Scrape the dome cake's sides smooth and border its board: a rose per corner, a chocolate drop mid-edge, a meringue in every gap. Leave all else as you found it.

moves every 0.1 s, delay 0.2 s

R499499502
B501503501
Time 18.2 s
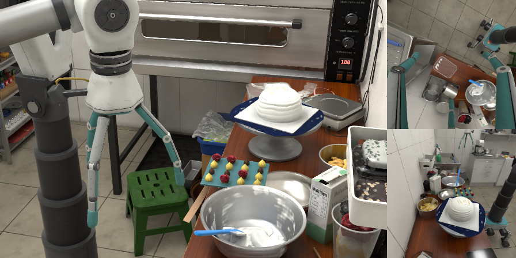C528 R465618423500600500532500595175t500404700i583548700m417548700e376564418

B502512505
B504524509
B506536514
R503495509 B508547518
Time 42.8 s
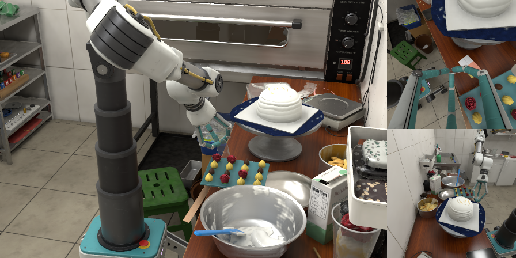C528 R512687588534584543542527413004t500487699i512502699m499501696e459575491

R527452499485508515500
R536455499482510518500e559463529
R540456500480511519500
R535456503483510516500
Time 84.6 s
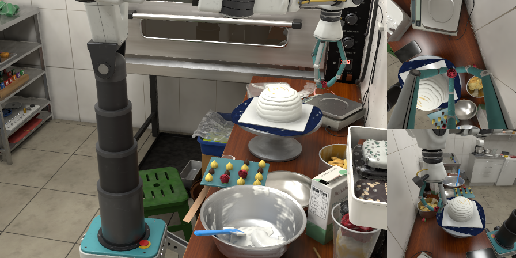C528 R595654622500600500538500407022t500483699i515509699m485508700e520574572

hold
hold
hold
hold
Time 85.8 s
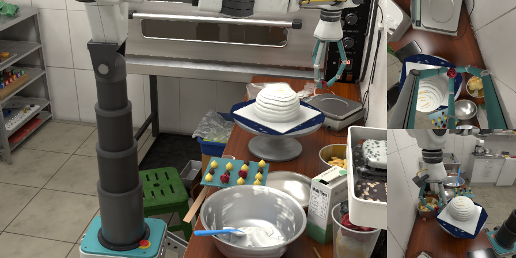C528 R595654622500600500538500407022t500483699i516509699m485508700e520574572

hold
hold
hold
hold
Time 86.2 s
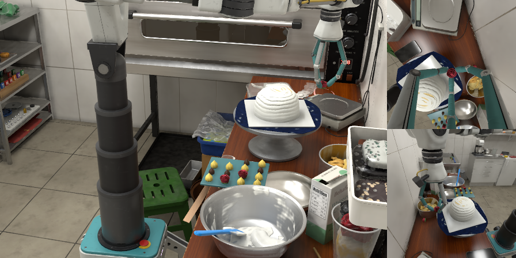C528 R595654622500600500538500407022t500483699i516509699m485508700e520574572

hold
hold
hold
hold
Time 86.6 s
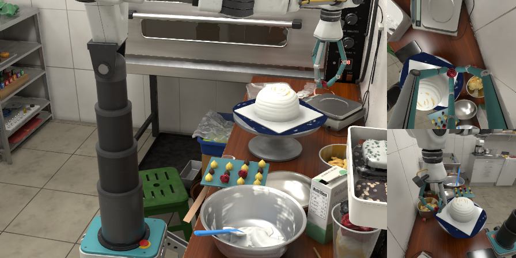C528 R595654622500600500538500407022t500483699i516509699m485508700e520574572

hold
hold
hold
hold
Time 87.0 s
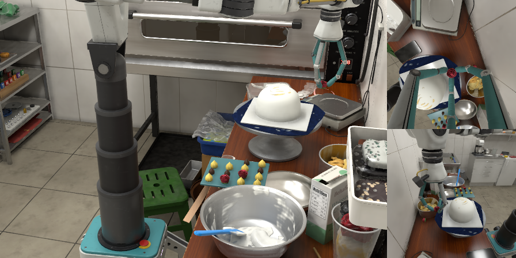C528 R595654622500600500538500407022t500483699i516509699m485508700e520574572

hold
hold
hold
Ri496498499
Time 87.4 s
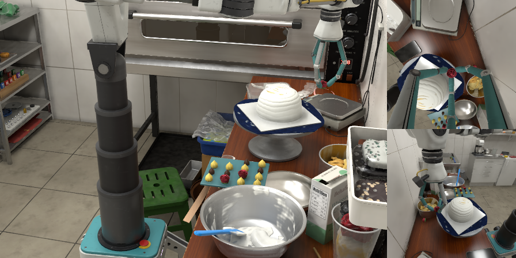C528 R595654622500600500538500407022t500483699i516509699m485508700e520574572

hold
hold
hold
hold
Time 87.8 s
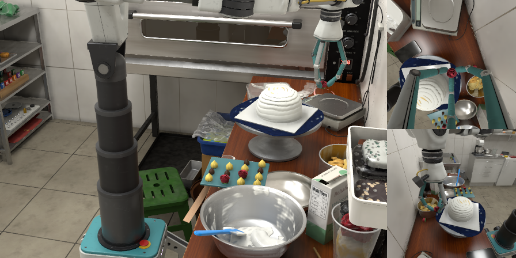C528 R595654622500600500538500407022t500483699i516509699m485508700e520574572

hold
hold
hold
hold
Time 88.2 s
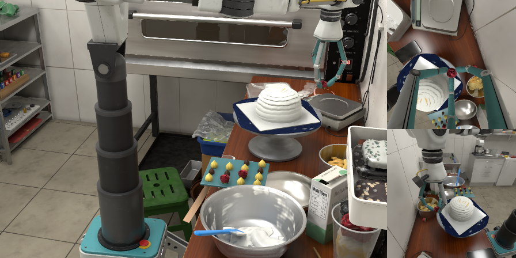C528 R595654622500600500538500407022t500483699i516509699m485508700e520574572

hold
hold
hold
hold
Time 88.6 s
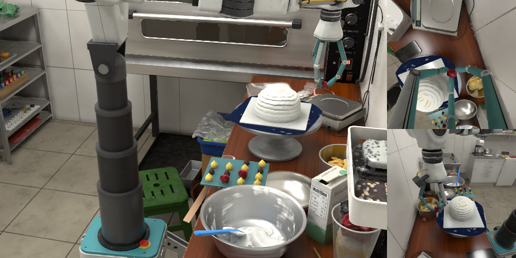C528 R595654622500600500538500407022t500483699i516509699m485508700e520574572

hold
hold
hold
hold
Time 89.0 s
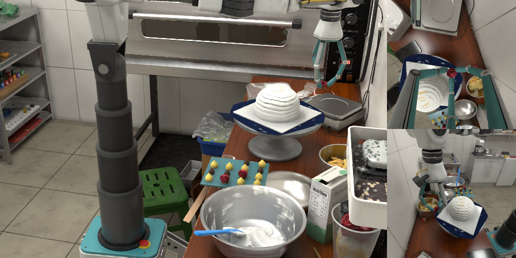C528 R595654622500600500538500407022t500483699i516509699m485508700e520574572

hold
hold
hold
hold
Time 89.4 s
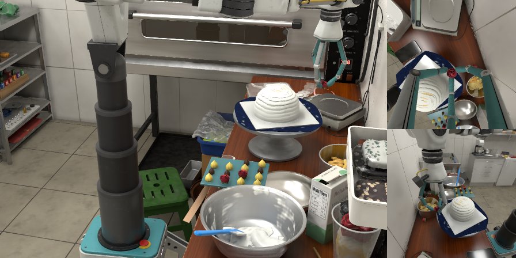C528 R595654622500600500538500407022t500483699i516509699m485508700e520574572

hold
hold
hold
hold
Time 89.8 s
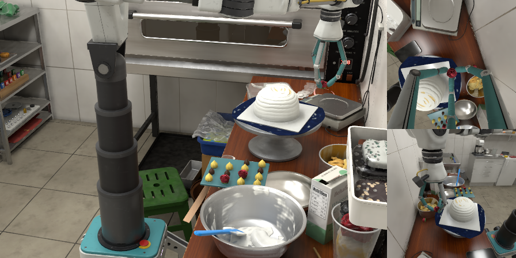C528 R595654622500600500538500407022t500483699i516509699m485508700e520574572

hold
hold
hold
hold
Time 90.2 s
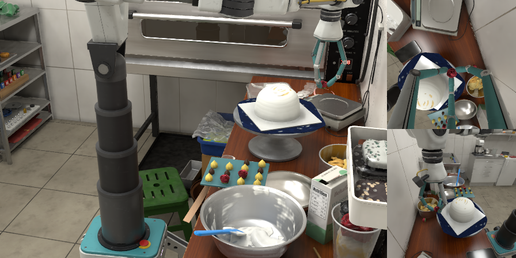C528 R595654622500600500538500407022t500483699i516509699m485508700e520574572

hold
hold
hold
hold
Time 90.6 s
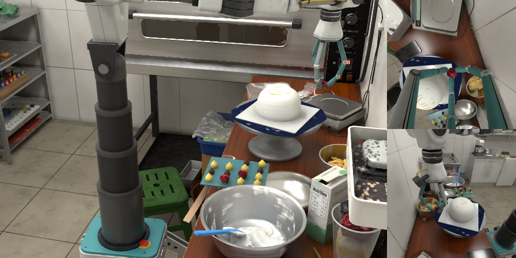C528 R595654622500600500538500407022t500483699i516509699m485508700e520574572

hold
hold
hold
hold
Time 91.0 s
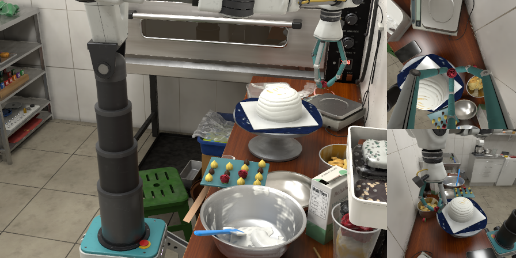C528 R595654622500600500538500407022t500483699i516509699m485508700e520574572

hold
hold
Ri496497499m505498499
hold
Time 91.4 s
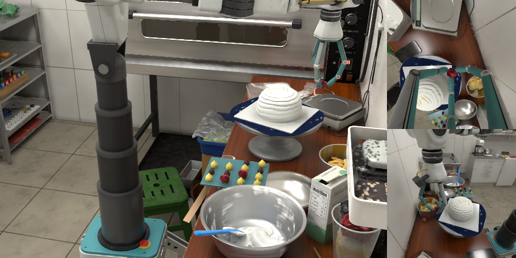C528 R595654622500600500538500407022t500483699i516509699m485508700e520574572

hold
hold
hold
hold
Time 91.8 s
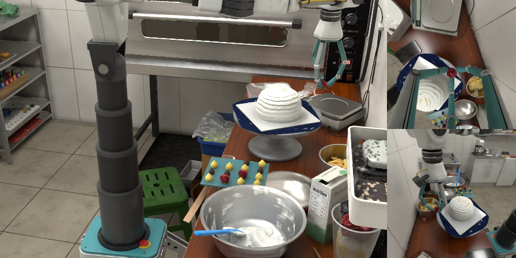C528 R595654622500600500538500407022t500483699i516509699m486509700e520574572

hold
hold
hold
hold
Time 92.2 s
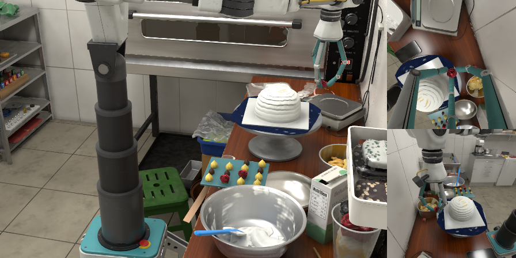C528 R595654622500600500538500407022t500483699i516509699m486509700e520574572

hold
hold
hold
hold
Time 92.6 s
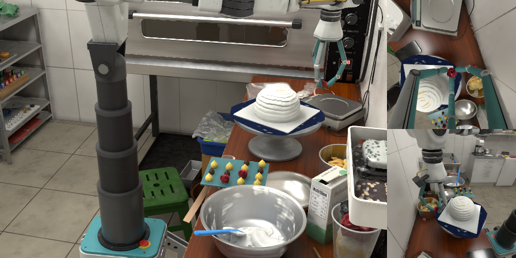C528 R595654622500600500538500407022t500483699i516509699m486509700e520574572

hold
hold
hold
hold
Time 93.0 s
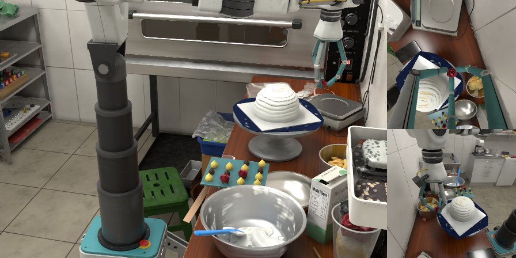C528 R595654622500600500538500407022t500483699i516509699m486509700e520574572

hold
hold
hold
hold
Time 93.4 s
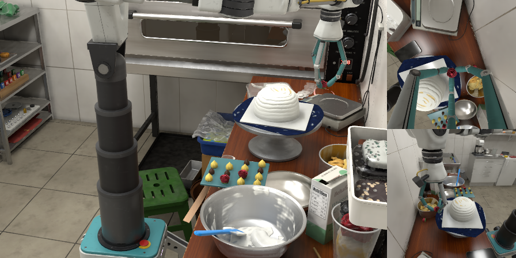C528 R595654622500600500538500407022t500483699i516509699m486509700e520574572

Ri495498499m504496498
hold
hold
hold
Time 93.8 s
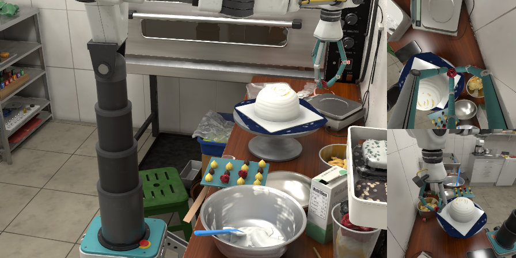C528 R595654622500600500538500407022t500483699i516509699m486509700e520574572

hold
hold
hold
Rm505498499
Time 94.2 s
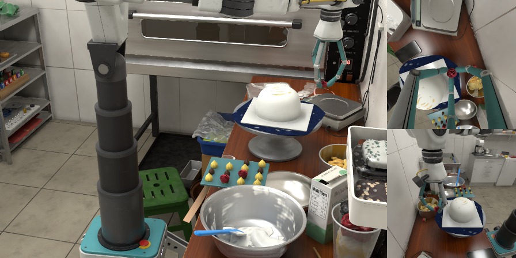C528 R595654622500600500538500407022t500483699i515509700m485508699e520574572

hold
hold
hold
hold
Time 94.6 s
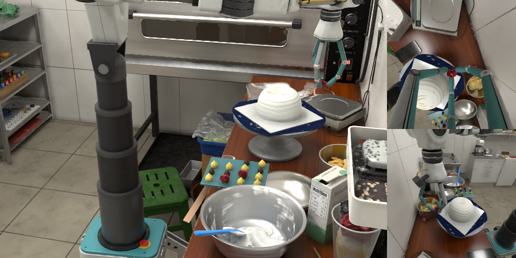C528 R595654622500600500538500407022t500483699i516509700m485508700e520574572

hold
hold
hold
hold
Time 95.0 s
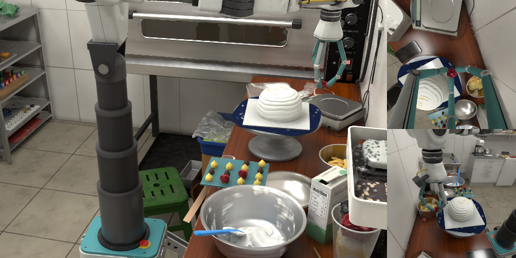C528 R595654622500600500538500407022t500483699i516509700m485508700e520574572

hold
hold
hold
hold
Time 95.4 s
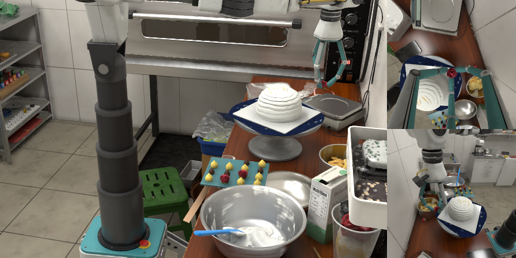C528 R595654622500600500538500407022t500483699i516509700m485508700e520574572

hold
hold
hold
hold
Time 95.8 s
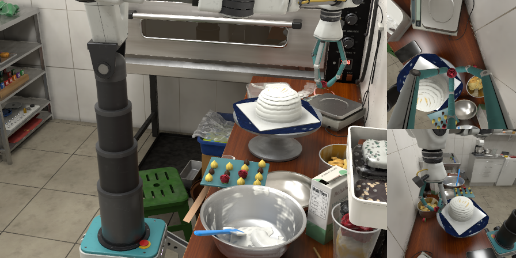C528 R595654622500600500538500407022t500483699i516509700m485508700e520574572

hold
hold
hold
hold
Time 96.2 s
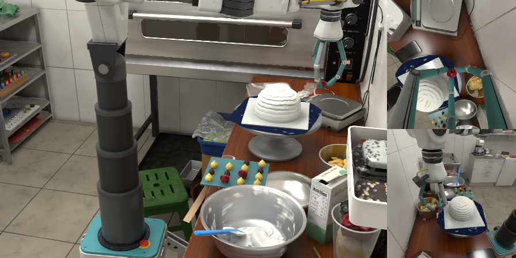C528 R595654622500600500538500407022t500483699i516509700m485508700e520574572

Ri496496498
hold
hold
hold
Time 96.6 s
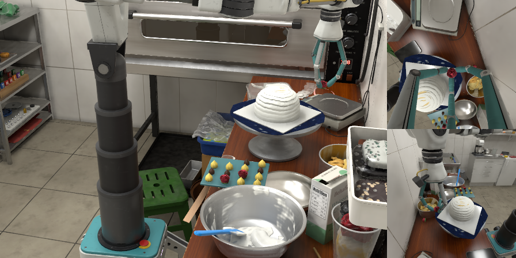C528 R595654622500600500538500407022t500483699i516509700m485508700e520574572

hold
hold
hold
Ri495498499
